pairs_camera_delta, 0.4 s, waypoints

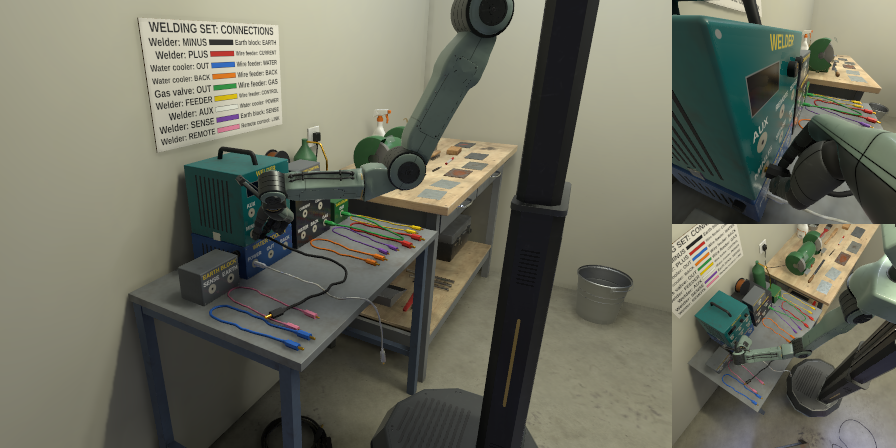R -225 29 1380, -48 72 50, 49 -26 84, 7, tips 22 38 149, 21 72 150, 8 54 76, -13 52 67. Base. Camera 1480, 0 -93 -37

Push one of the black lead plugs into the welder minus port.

position x=-15 y=-3 z=+0 rotation rx=+0.0 ry=-0.6 rz=+0.2 grip=-7 thumb thumb_x=+4 thumb_y=+40 thumb_z=-18 index index_x=+8 index_y=-40 index_z=-21 middle middle_x=+0 middle_y=+0 middle_z=-1 ring ring_x=+0 ring_y=+0 ring_z=-1 | base forward=+0 left=+0 turn_left=+0.0
